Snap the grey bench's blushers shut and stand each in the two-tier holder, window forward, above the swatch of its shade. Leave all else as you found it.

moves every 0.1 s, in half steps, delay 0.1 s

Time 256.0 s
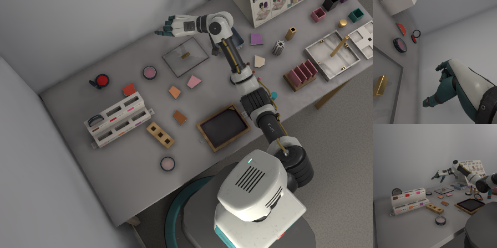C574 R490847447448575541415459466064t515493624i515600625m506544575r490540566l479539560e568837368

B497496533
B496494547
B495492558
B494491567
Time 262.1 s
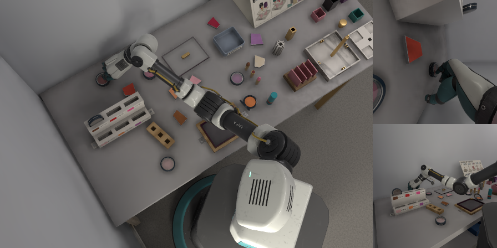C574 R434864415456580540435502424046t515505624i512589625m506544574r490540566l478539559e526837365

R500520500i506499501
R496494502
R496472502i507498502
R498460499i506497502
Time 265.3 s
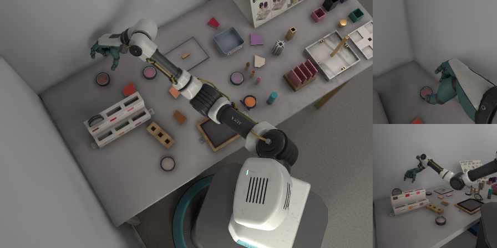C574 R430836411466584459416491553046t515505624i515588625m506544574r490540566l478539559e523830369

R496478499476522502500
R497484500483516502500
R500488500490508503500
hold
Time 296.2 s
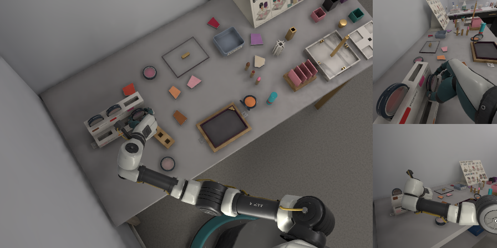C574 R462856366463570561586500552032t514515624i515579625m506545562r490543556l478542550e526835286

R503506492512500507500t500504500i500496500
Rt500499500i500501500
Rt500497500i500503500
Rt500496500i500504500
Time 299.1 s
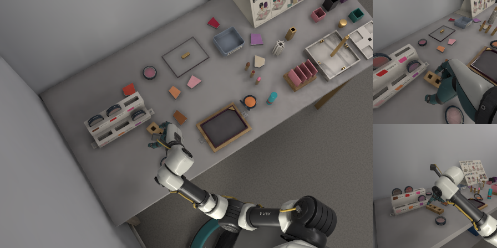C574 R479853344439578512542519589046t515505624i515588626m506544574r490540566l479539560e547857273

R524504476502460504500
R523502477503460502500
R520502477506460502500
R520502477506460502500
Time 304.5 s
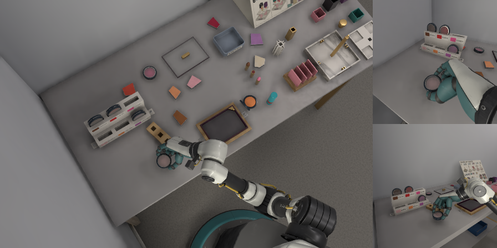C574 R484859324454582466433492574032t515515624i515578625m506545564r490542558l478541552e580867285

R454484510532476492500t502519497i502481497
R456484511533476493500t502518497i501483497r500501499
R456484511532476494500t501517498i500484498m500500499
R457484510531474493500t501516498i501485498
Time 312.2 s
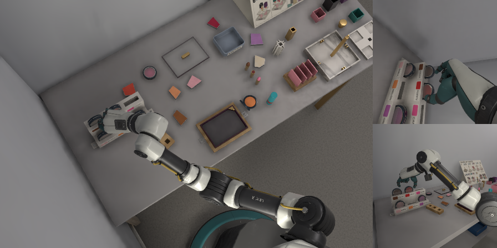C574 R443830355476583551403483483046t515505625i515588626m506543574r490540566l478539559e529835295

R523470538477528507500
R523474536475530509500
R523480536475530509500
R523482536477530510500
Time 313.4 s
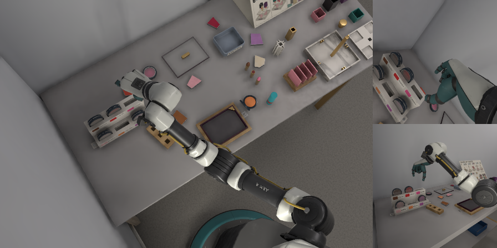C574 R457823377480596518420473554046t515505625i515588626m506543574r490540566l478539559e534828311

R526504535481532515500
R526506535481532515500
R526510535482532514500
R526514535483532515500
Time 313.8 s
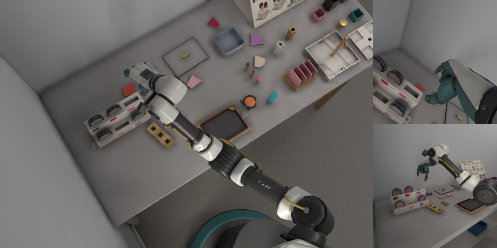C574 R461825385473596510437475574046t515505625i515588626m506543574r490540566l478539559e538828315

R526518532485530516500
R526520532484532518500
R526524532484532518500
R527530534484532518500
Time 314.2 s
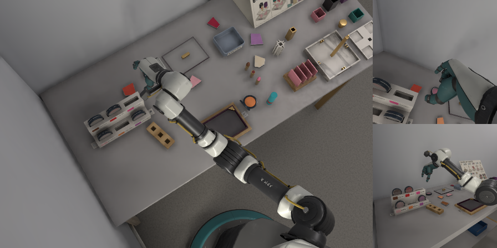C574 R466829392464593505458479588046t515505625i515588626m506543574r490540566l478539559e543830318

R527534534484530518500
R527540534484532518500
R526542532487532517500
R526548532488532519500
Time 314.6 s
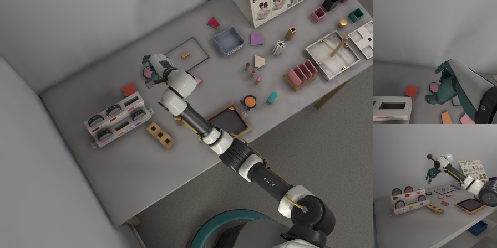C574 R471836399453588504481486597046t515505625i515588626m506543574r490540566l478539559e548833320

R526554532488532519500
R527560531487530520500
R525562530490530520500
R522554524492526517500
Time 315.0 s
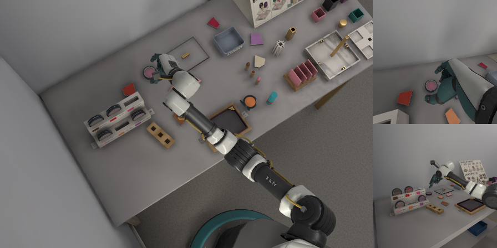C574 R476847406443582507504494600046t515505625i515588626m506543574r490540566l478539559e553837321

R515538517493518512500
R509520507497512508500
hold
hold
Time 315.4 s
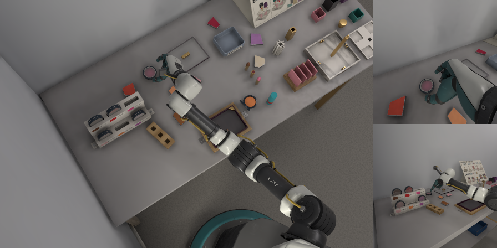C574 R478856411437577511517500598046t515505625i515588626m506543574r490540566l478539559e555839320

R501494498
hold
R498498499
R487512500
R475526503
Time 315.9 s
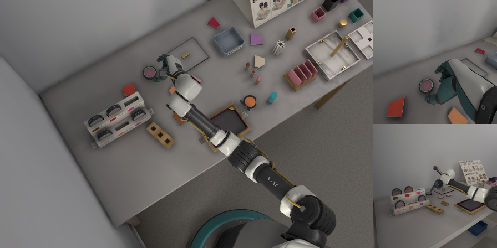C574 R479857411437577512519500598046t515505625i515588626m506543574r490540566l478539559e555839320

R469532504
R473532502
R484526501
R493520499
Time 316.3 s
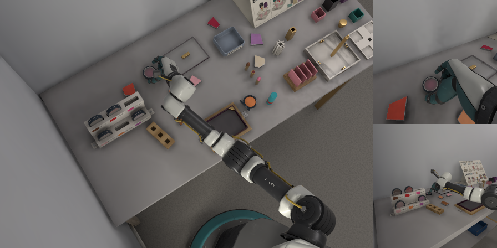C574 R474863412437577512519500598046t515505625i515588626m506543574r490540566l478539559e549836319

R497510498
R500506497
hold
hold
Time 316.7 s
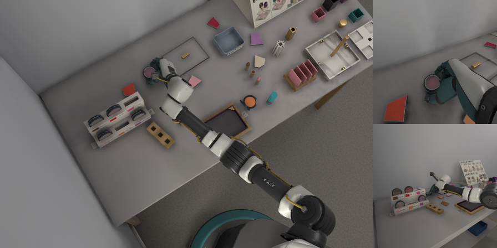C574 R472867413437577512519500598046t515505625i515588626m506543574r490540566l478539559e548835319

R501498498500500500500t499501500i500499500
Rt500513500i501488500m500500498r500500499l501500499
Rt501528497i502473497m500500497r500500497l501500497
Rt502542490i503460490m500500497
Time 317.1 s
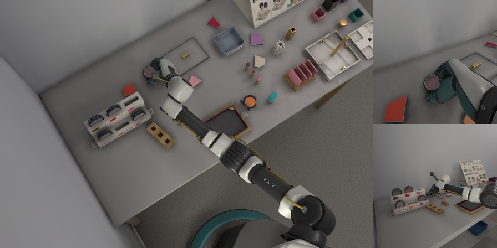C574 R472867413437577512519500598042t516507625i516585626m506543574r490540566l479539559e548835319

R501498496t502539489i504463488m500500497r500500497l501500497
Rt503540487i505460486m500500497r500500497
Rt502536490i503464489m500500497l500500498
Rt501531492i502468491m500500497r500500497l500500498
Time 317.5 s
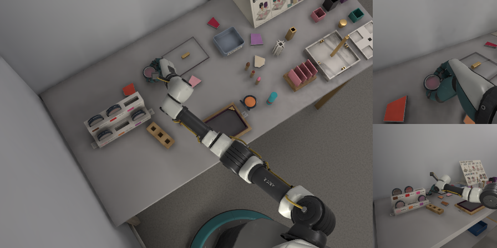C574 R472867413437577512519500598030t516516624i516579625m506543570r490540562l479539555e548835319

Rt500524495i504476495m500500497l500501498
Rt500517497i504483497m500500497r500501497l500501498
R502498497t500510498i503489499m500500497l500501498
R501478496500498500500t499507499i501492499r500501498
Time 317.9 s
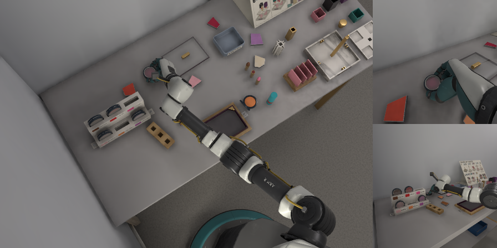C574 R472867413437577512519500598031t516515625i515579625m506543566r490540559l479540553e548835319

R499454494501496496500t498505499i500493499m500501499r500501499l500501499
R497436488505488491500t500510499i501490499r499502500l500501500
R495434481505480486500t502517498i502484498
R494442475507472481500t502523496i502478496r500501500
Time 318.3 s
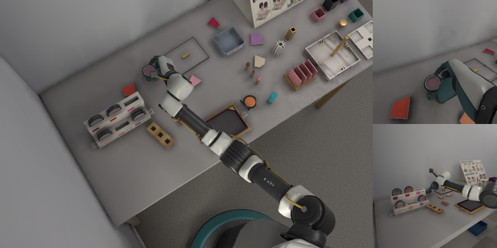C574 R471859412440579510514498599033t515514624i515579625m506544564r490542557l478541551e548834319

R491448473509468479500t502523496i502477496m500501499r500501499
R489452471512466479500
R489456471512466479500t502521496i502480496l500500499
R490458470512466479500t502519497i501481497r500500499
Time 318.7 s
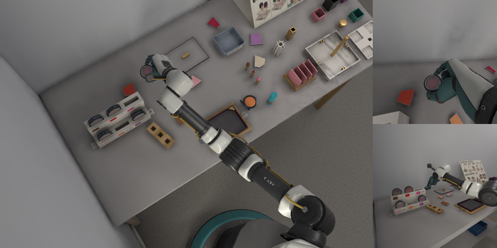C574 R470850406450587504491491599032t515515624i516578625m506545563r490543557l478541552e547833320

R492460471513466480500t502518497i501483497
R492464471513464483500t502517497
R492468471512464481500t502516498i502484498
R491468473513464483500t501515498i502485498
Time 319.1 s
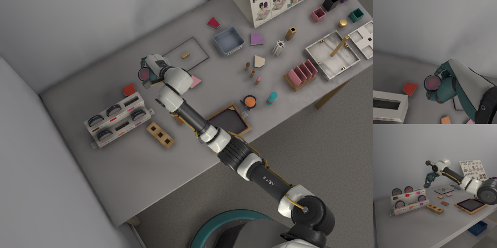C574 R468844401462593501466485593032t516514624i515578625m506545563r490543556l478541551e546830321

R489470471515466484500
R490474470515466484500
R492474471515466484500
R494474472515464487500t501517498i501484497
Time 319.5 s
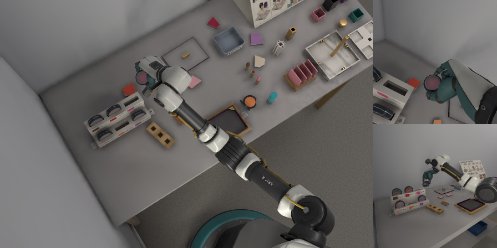C574 R467839396472596502445482582032t516514624i516579626m506545563r490543556l478541551e544828321

R494476472515464487500
R494480472517464488500
R492478471517464488500
R492482471517464488500
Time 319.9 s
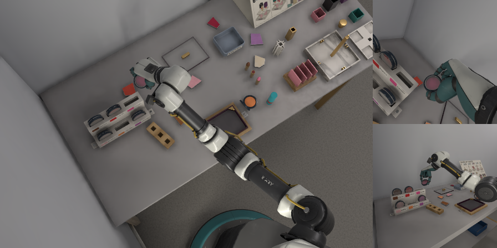C574 R465835391481598508423480561032t516514624i515578625m506545563r490543556l478541551e542827320

R494480472519464489500
R494482472519464489500t501516498
R494482472520466490500
R494484472519466492500i501485498
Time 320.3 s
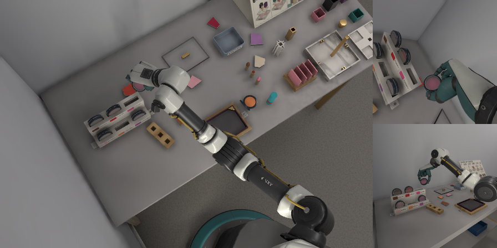C574 R464832386487598517409481537033t516514624i515578625m506545563r490543556l478541551e541826320

R495486471519464492500
R496488472521464493500
R496490472521464493500
R495492474521466493500
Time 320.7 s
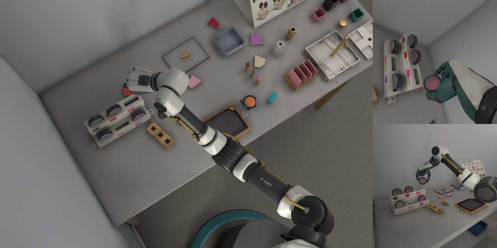C574 R462830381486595527402483511033t516514624i515578625m506545563r490543556l478541551e541827319

R495492474522466494500
R496494472522466494500t500515498i502486498
R496496472521464496500
R495498474522464497500
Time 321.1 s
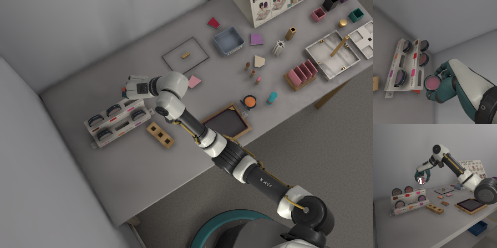C574 R461829377483591538402488485033t516514624i515579625m506545563r490543556l478541551e541828318

R497500475522466497500t501516498i502484498
R497502475522466497500
R498502476522466497500t501517498
R495506484521470499500
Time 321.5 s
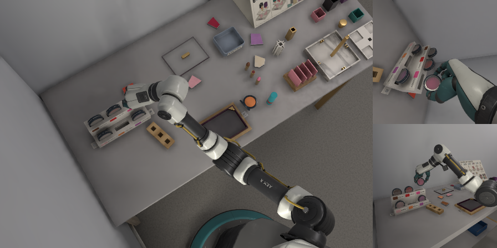C574 R460830373474585546409494460032t515514624i516579626m506545563r490543556l478541551e541831317

R492510494516478499500
R490514503510486500500
R492512507
R496504505
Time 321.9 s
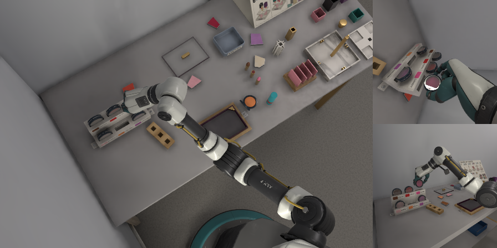C574 R458833372468580551415499447032t515515625i516579626m506545563r490543556l478541551e542832316

R500498500500500500500t501515498i500484498
hold
hold
R498502499t502514498i502485498
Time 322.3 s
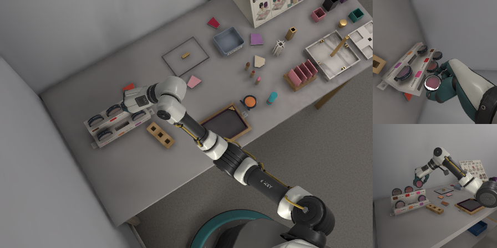C574 R458833373468580551415499447032t515515625i515579626m506545563r490543556l478541551e542832316

R497508500501502498500t502512498i502487498
R497510500t501511499i501489499
R500506500502502501500t500512498i500487498
R499504502502502501500t500517497i501484497
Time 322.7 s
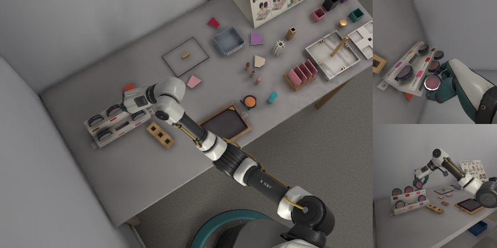C574 R457835374468580551415500447033t516514624i515579626m506545563r490543556l478541551e542832316

R498504506t500516498
R495502506i502485498
R496502505t501515498i502486498
R496500505
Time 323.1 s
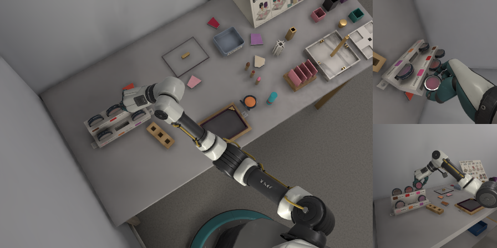C574 R456837375469579552415500448033t516514624i515578625m506545563r490543556l478541551e542832316

R498502503
R500502500505500504500t500517498i501484498
R503506492512500507500
R507510488519500512500
